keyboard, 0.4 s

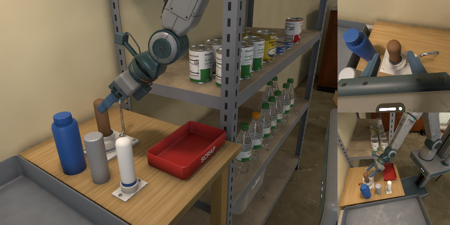R -164 272 646, -71 66 27, 35 0 94, 59. Base. Camera 418, -2 43 90, 100 6 0

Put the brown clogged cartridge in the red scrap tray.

> a27 f24 w11
